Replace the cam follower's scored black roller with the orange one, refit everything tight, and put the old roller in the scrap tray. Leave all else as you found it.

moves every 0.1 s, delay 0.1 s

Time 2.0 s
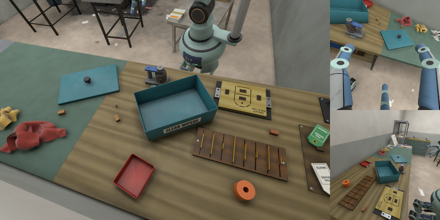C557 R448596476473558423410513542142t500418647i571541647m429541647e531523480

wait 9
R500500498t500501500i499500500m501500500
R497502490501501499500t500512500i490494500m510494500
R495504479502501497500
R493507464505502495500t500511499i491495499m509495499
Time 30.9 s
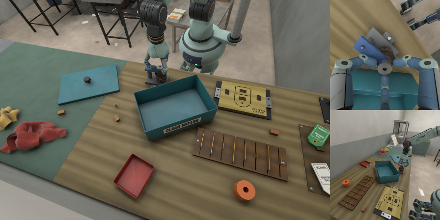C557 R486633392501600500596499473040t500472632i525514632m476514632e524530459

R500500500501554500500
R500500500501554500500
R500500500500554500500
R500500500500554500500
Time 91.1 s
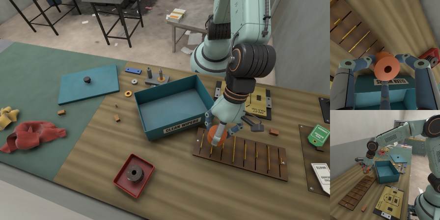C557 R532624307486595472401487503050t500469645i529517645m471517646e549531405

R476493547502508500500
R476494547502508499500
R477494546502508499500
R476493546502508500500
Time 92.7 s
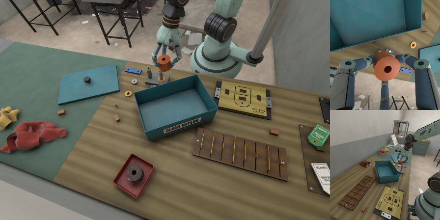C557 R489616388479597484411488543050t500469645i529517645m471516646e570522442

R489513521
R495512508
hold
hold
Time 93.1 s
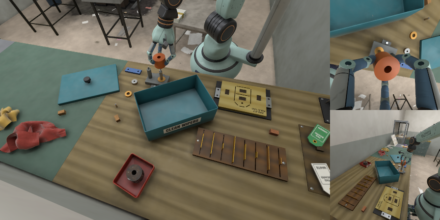C557 R486621393479597485412487545050t500469645i529517645m471516646e569522439

R500498500
hold
Rm538475474
R500500500
R501506498499500503500
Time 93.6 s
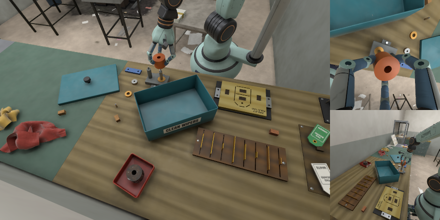C557 R485621393478597485412487545049t500469645i529517645m471516646e569522439

R501512497498500505500
R501516498498500504500
R500516499
R500513500
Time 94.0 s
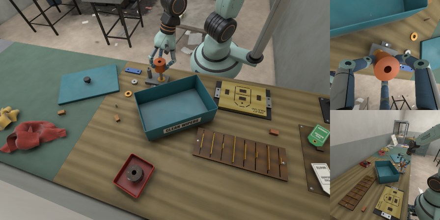C557 R485628392473595483413484546049t500469645i529517645m471516646e567522439

R501510501
R501509500
R500511501
R500515501t500531485i463477477
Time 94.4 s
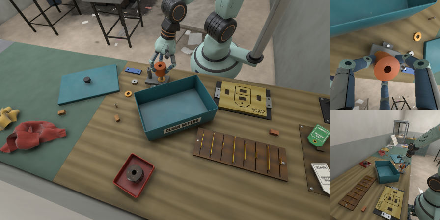C557 R485634392473595483412484545049t500468646i529517645m471516646e564522437

R501517500
R500517500
R500516500
R500512500
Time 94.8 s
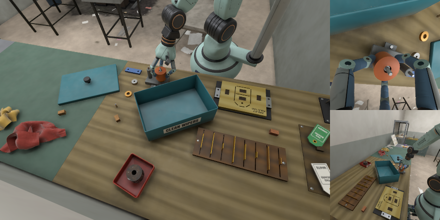C557 R485642392473595483413484546049t500468646i529517645m471515646e558522433

R501508501
R501503501
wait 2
R500503500t500517494i480487492m521486490
Rt500501500i499500500m501500500
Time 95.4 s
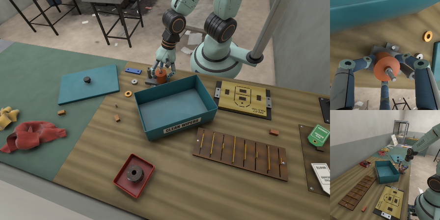C557 R485643392473595483413483546051t500467646i529517646m470516646e557522433

Rt500498500i502501500m498501500
Rt500496500i503502500m497502500
Rt500493500i506503500m494503500
Rt500492501i506503501m494504501
Ri504502501m496503501
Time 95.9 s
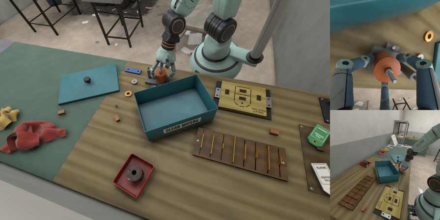C557 R485644392473595483413483546064t500461646i535520646m465520646e556522432

Rt500498500m499501500
R500495500
R500486501
R501474501
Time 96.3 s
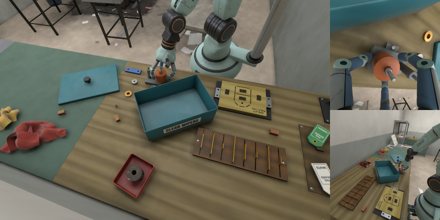C557 R485641393473595483413484546067t500459646i536521646m464520646e558522434

R501463500
R500462500
R500470500
R499481500
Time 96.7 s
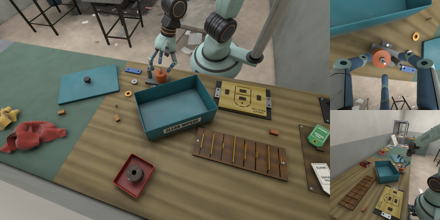C557 R486626392473595483412484546067t500459646i536521647m464520646e568522440

R499492500500500500500
hold
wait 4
R500501500
hold
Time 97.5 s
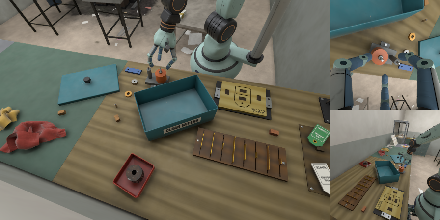C557 R485624392473595483412484546067t500459646i536521647m464520646e569522440

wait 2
Rt500497501i502501501m498502501
Rt500488504i510506503m490506503
Rt500477504i522513503m477513503
Rt500466500i529517500m470517500
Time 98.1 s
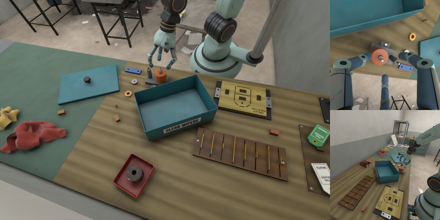C557 R485624392473595483412484546081t500451649i542524649m459524649e569522440

Ri525514497m475515497
Rt500481496
hold
Rt500496499
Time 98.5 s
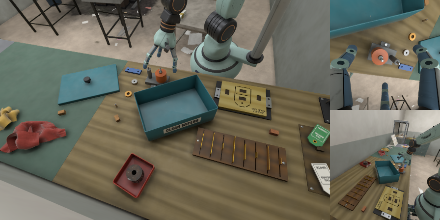C557 R485624392473595483412484545142t500419647i570540647m431540647e569522440

Rt500500499
Rt500501500m499500500
R497498498t500513500i490494500m510494500
R490494496501499499500t500513500
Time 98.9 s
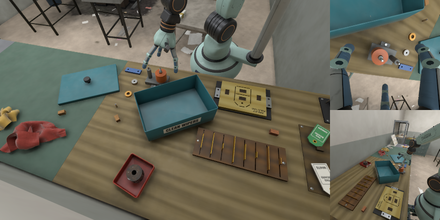C557 R485624392473595483412484545142t500418646i571541647m429541647e569522440

R479498492503497497500t500512500i491495500m509494500
R466509486505494496500t500507500i491495499m509495499
R458518482506492494500t500505500i491495500m509495500
R456523481507490493500t500505500i491495500m510495500
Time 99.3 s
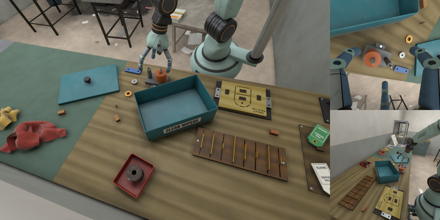C557 R477625389478596486410485540119t500433647i559534647m441534647e559522433

R456526481507489492500t500506500i490494500m510494500
R457527482507489492500t500507500i490495500m510494500
R458528482506490492500t500508500i490495500m510494500
R460528483505491493500t500508500i490494498m510494498
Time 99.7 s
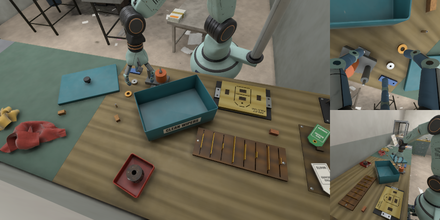C557 R456638379494600496403495522093t500441647i545526647m455526647e525534415

R467526487503493495500t500508500i490494494m510494494
R477521491502496497500t500508500i490494491m510494490
R489513495501498499500t500508500i489494488m510494488
R496505498t500512494i496498494m504498494
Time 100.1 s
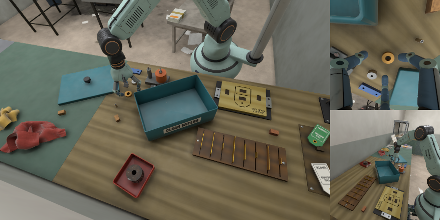C557 R444648374501600500401501514070t500450647i534520642m466519641e513543409

Rt500512490i497498494m503498495
Rt500512488i498499498
Rt500510494i496497497m504497497
Rt500511499i487492493m513492493
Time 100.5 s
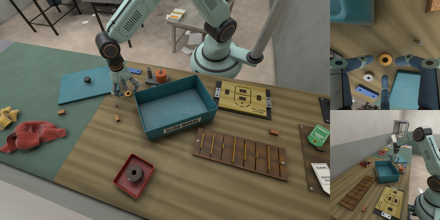C557 R443649374501600501401501513049t500466636i527516633m473516633e511544408

Rt500498502i500500499m500500501
Rt500498497i503502502m497502502
Rt500496497i506504503
Rt500500497m497502501
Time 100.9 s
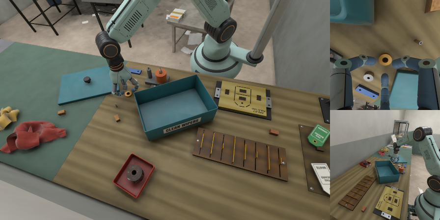C557 R443649374501600500401501513041t500469636i524514631m476513632e511544408

hold
Rt500501499
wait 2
R500502500500506500500
R500505500500511500500
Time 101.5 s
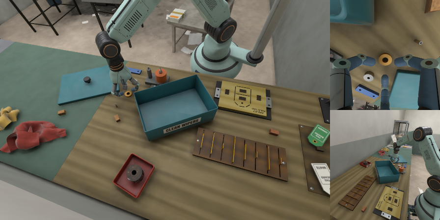C557 R443649374501600500401501514045t500469633i526515632m473515633e511544409

R500509500500511500500
R500512500500509500500
R500514500500506501500
R500515500
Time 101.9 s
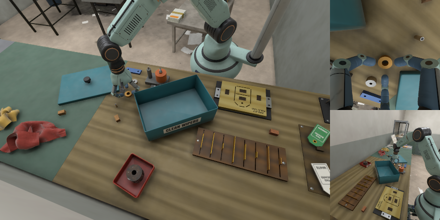C557 R443653374501600500404501529045t500469633i526515632m473515633e510545408

R500512500500500500500
R500508500
R500504500
hold
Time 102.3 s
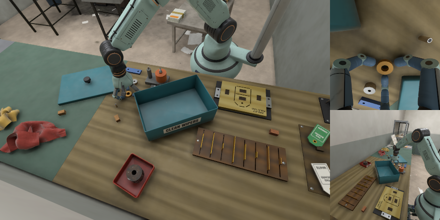C557 R443657374500600500405500530045t500469632i526515632m473515632e509547407

hold
Rt500503500i496498500m504498500
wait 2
Rt500505501i497498501m504498501
Ri497498501
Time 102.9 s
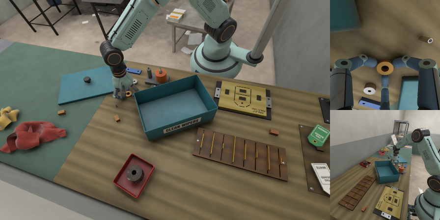C557 R443657374500600500405500530037t500473632i523513632m477513632e509547407

Ri497498501m504498501
Rt500498500i499499500m504498500
Rt500500499i498499499m502499499
Rt500503498i495497497m505497497
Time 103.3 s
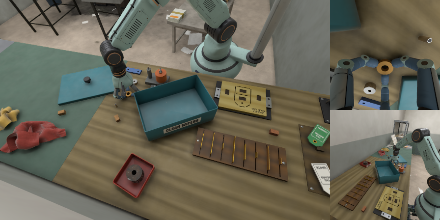C557 R443657374500600500405500530033t500474633i521512632m480512633e509547407

Rt500506497i492496496m507496496
R500499500
R500494500
R503486501500497500500
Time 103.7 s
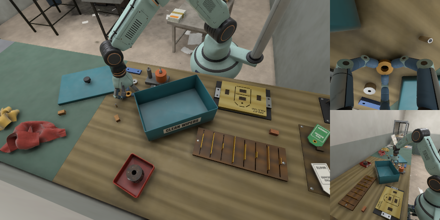C557 R443657374501600500405500530031t500476631i520511631m481511632e509547407

R509479504500492500500
R514478506500487500500
R517480507500484500500
R518483507500482500500
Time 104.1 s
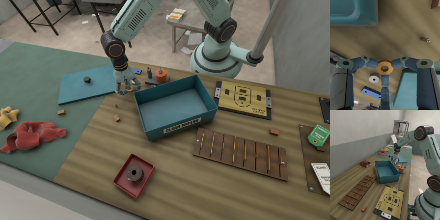C557 R449648376500600500401500513031t500476632i520512631m481511632e516540410

R518485507500482499500
R516487507500482499500
R515488507500481500500
R515488507500481500500
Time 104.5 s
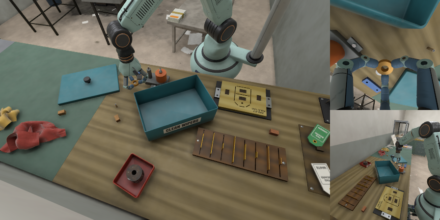C557 R455642379500600500401500488031t500476632i520512631m481511632e522536413

R515489506500482499500
R515489506501482499500
R514489506501482500500
R514489506500481500500
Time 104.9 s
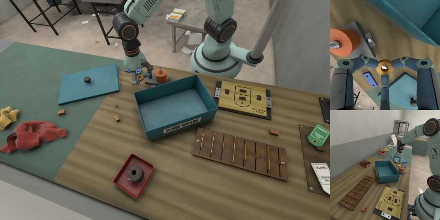C557 R462637382500600500410500457031t500476632i520512631m481511632e530531417

R515489506500481500500
R515490506500482500500
R515490506500482499500
R515489506500482499500
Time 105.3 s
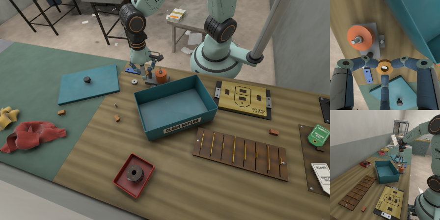C557 R468633385500600500423500436031t500476632i520512631m481511632e535528420

R515489506500482500500
R516489507500481500500
R517488507500481500500
R519487508500482500500
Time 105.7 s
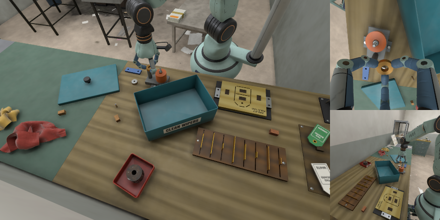C557 R476627388500600499448499415031t500476632i520512631m481511632e545525426

R522487509501482499500i494495497m506495497
R520491508501484499500
R516498506500489500500
R510502505500494500500
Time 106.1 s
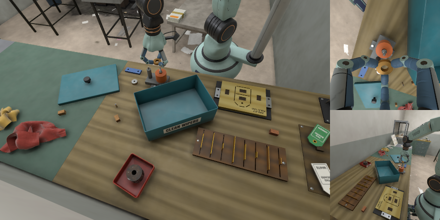C557 R484623392500600500468500405031t500475632i520511632m481511632e553523430

R504502502
hold
hold
hold
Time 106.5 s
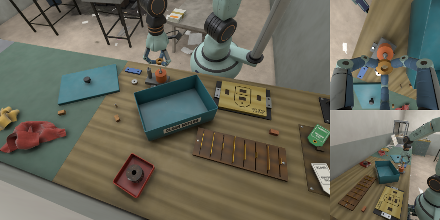C557 R485624392500600500470500404031t500475632i520511632m481511632e554522431

R500506500
R499514499
R499520498
R499523499
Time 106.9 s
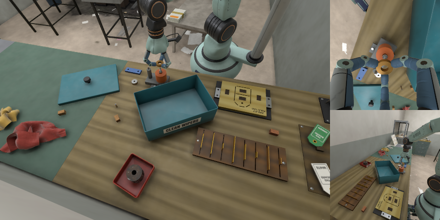C557 R485628392500600500470500405031t500475632i520511632m481511632e553523430

R500521500
R500517500
R500512500
R500509500
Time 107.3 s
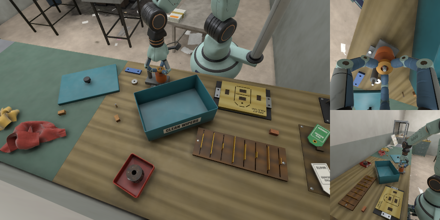C557 R485637392500600500470500405031t500475632i520511632m481511632e548524427

R500508500
R500507500
hold
hold
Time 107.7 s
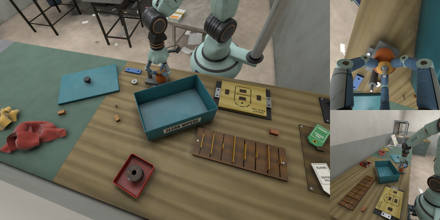C557 R485640392500600500470500405031t500475632i521510632m481510632e546524426

R500501500t500503499i495498498m504497498
Rt500501499i498499499m501499499
Rt500499500i501500500m499500500
Rt500497500i503502500m497502500
Rt500495500i505503500m496503500
Rt500493502i507505501m492505501
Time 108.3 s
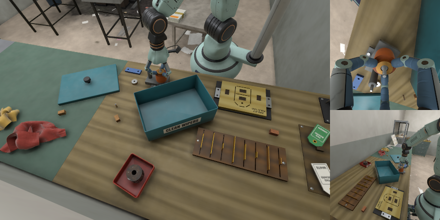C557 R485640392500600500470500405036t500472631i523512631m479512631e546524426

Rt500493502i507505501m491505501
Rt500494502i506505501m492505501
R500499500t500495502i505504501m494504501
R500492500i503503501m499501500
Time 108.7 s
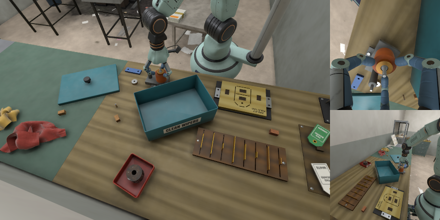C557 R485640392500600500470500405052t500466633i530517632m470517632e546524426

R499482501t500497502i499500500m502499500
R491473506t500502499i497498500
R480470511t500504499
R468481518
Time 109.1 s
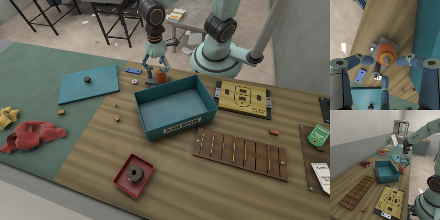C557 R481629394500600500470500405050t500466633i528517632m471516632e549523428

R458494523
R453503525
R454508525
R455515525501501500500
